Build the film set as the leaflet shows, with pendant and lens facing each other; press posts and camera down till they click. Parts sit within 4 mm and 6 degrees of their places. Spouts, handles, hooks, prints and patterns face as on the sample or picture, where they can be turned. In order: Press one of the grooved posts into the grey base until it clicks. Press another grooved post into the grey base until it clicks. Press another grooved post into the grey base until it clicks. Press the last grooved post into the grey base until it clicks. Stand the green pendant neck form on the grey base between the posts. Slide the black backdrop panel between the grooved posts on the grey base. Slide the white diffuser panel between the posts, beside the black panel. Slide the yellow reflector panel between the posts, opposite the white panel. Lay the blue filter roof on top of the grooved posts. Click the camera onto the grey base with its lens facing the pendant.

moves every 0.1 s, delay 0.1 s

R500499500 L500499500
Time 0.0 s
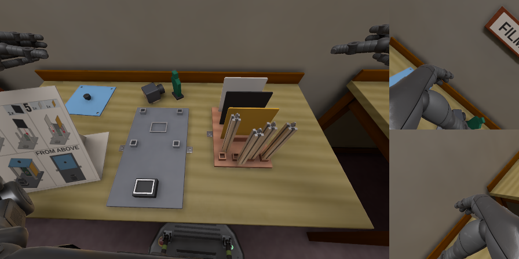C556 R580540328457538582588497548096t515488623i521606624m504606625r487607622l472604602e631574247 L410547338577534554560488421096t515512623i521394624m504394625r487393622l472396602e384601262 E504549

R500497499e501496498 L500497499
R500492499e503486493 L500492499e498492496
R500484498501500500500e504477490 L500484498e498484494
R500478498e503471489 L500478498501500500500e498478493
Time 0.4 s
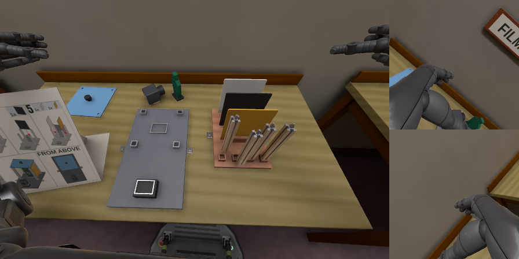C556 R580540329457537582588497548096t515488623i521606624m504606625r487607622l472604602e631573247 L410547339577534554560488421096t515512623i521394624m504394625r487393622l472396602e384601262 E504549

R500475498e502470492 L500474498e498474494
R501471499e500470497 L500471499e496470496
R501474500e500473497 L500475500e497472496
R500478501e500476496 L500478501e499476496
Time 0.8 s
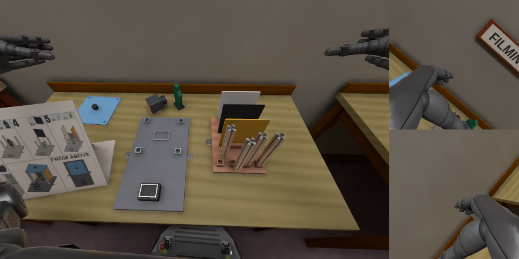C553 R580539334457537582588496548096t515488623i521606624m504606625r487607622l472604602e632570249 L411546344577533554560489421096t515512623i521394624m504394625r487393622l472396602e382599266 E504549

R500480501e499477496 L501480501e500478496
R500480500e499477496 L501480501e501478496
R500480500e500477496 L500480500e501478496
R500479500e500477497 L500479500e500478497
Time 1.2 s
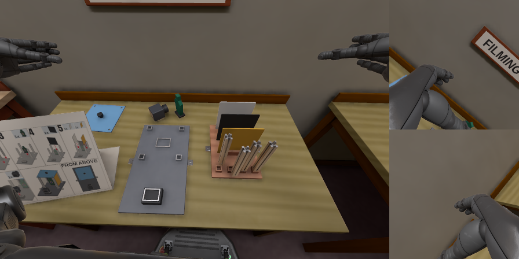C551 R580540337457537582588496548096t515488623i521606624m504606625r487607622l472604602e632570251 L411547348577533554560489421096t515512623i521394624m504394625r487393622l472396602e383600268 E504549

R500479501e499478498 L500479501e499477498
R500481501e500479497 L500480501e500478497
R501481501e500478497 L500481501e500479497
R501481501e500479497 L501481500499500500500e500480498
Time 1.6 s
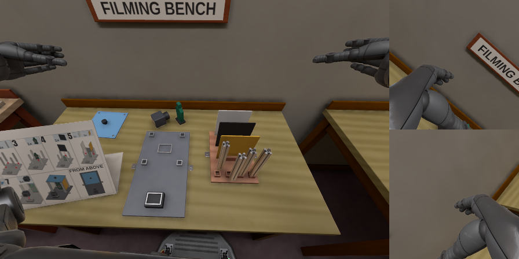C550 R580541340457537582588496548096t515488623i521606624m504606625r487607622l472604602e632571253 L411548350577533554560489421096t515512623i521394624m504394625r487393622l472396602e383601269 E504549

R501480501e500478499 L500480500e500478498
R500481500499500500500e500478498 L500480501e500478497
R500481500e501477496 L500482501e500480496
R500485501e501478494 L501486501e501483495
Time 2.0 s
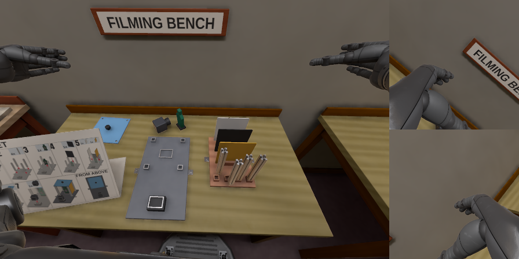C550 R581542342457538582588497548096t515488623i521606624m504606625r487607622l472604602e632570253 L411549353577534554560488421096t515512623i521394624m504394625r487393622l472396602e383600270 E504549

R500492501e501486495 L501491500e501490496
R500497500 L500496500e500496498
hold
hold
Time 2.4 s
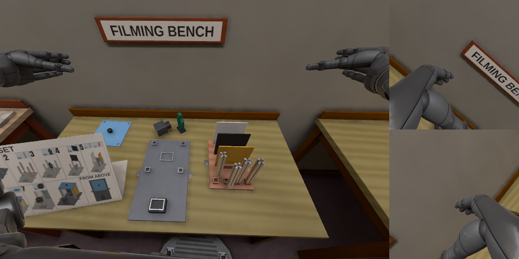C549 R581544343457538582588497548096t515488623i521606624m504606625r487607622l472604602e633570252 L411551353577534554560488421096t515512623i521394624m504394625r487393622l472396602e383601269 E504549

hold
hold
B500502499
B498510495
B496522489
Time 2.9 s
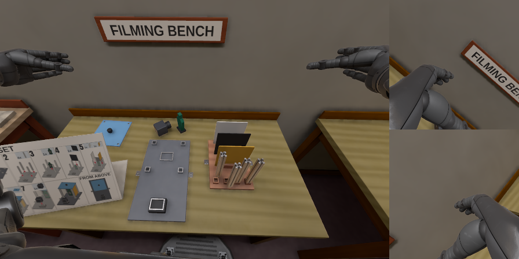C549 R581544342457538582588497548096t515488623i521606624m504606625r487607622l472604602e633570252 L411551353577534554560488421096t515512623i521394624m504394625r487393622l472396602e383601269 E504549

B494534482
B493544477
B492553472
B491558470
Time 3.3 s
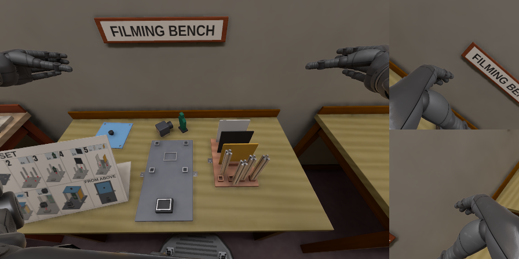C549 R580544342457538582588497548096t515488623i521606624m504606625r487607622l472604602e628570252 L410551353577534554560488421096t515512623i521394624m504394625r487393622l472396602e379601270 E504549

B491560468
B491560469
B492557470
B492551473
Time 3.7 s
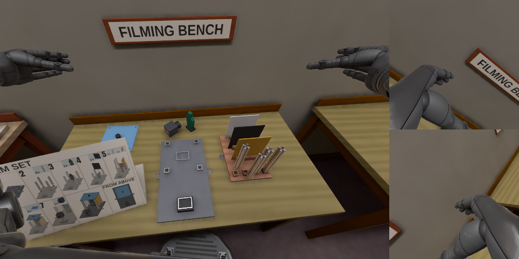C549 R581544343457538582588497548096t515488623i521606624m504606625r487607622l472604602e630570251 L412551353577534554560488421096t515512623i521394624m504394625r487393622l472396602e381601270 E504549

B493543477
B495533483
B497522489
B498510494
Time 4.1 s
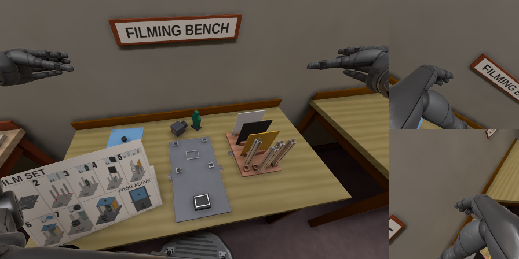C549 R581543342457538582588496548096t515488623i521606624m504606625r487607622l472604602e634569251 L412551353577533554560488421096t515512623i521394624m504394625r487393622l472396602e384600270 E504549

hold
hold
hold
hold
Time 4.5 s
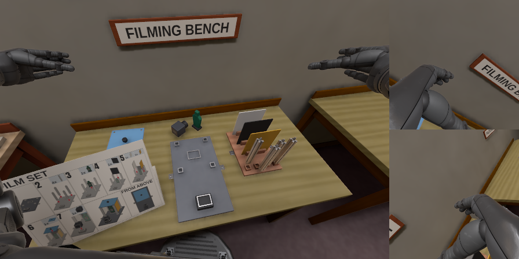C549 R581544342457538582588497548096t515488623i521606624m504606625r487607622l472604602e632570252 L412550353577534554560488421096t515512623i521394624m504394625r487393622l472396602e382601269 E504549

hold
hold
hold
hold
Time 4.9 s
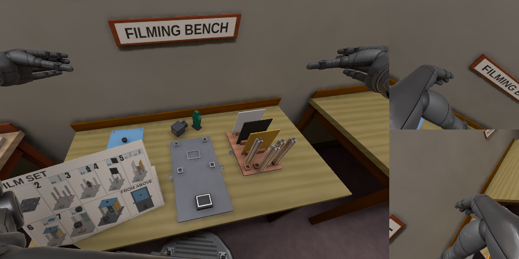C549 R581544342457538582588497548096t515488623i521606624m504606625r487607622l472604602e633570252 L411551353577534554560488421096t515512623i521394624m504394625r487393622l472396602e383601269 E504549

hold
hold
Ri501500500r500494501l500499500
Ri502500500m501500500r500467498l502482507
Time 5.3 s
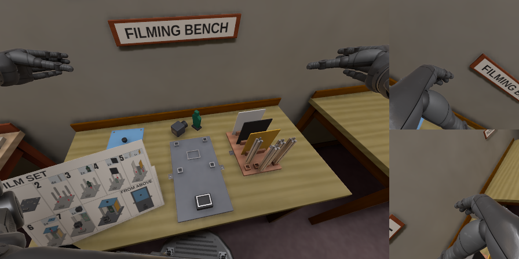C549 R581544342457538582588497548096t515488623i521606624m504606625r487607622l472604602e633570252 L411551353577534554560488421096t515512623i521394624m504394625r487393622l472396602e383601269 E504549

Rm502500500r502438474l505451500
Ri502500500m502500500r502443453l507437475
Rr503467451l505454453
Rr502492470l504481460
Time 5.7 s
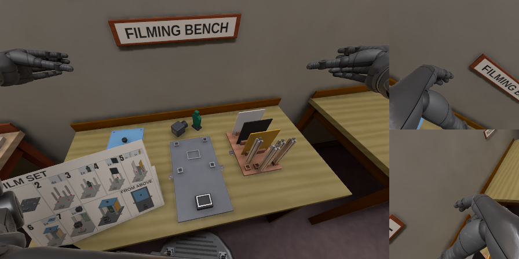C549 R581544342457538582588497548096t515488623i523605624m506606625r490543588l477546594e633570252 L411551353577534554560488421096t515512623i521394624m504394625r487393622l472396602e383601269 E504549

Rr500499490l500499479
Rl501500496
Rr500500498l501500498
R499500500500499500500l501500498
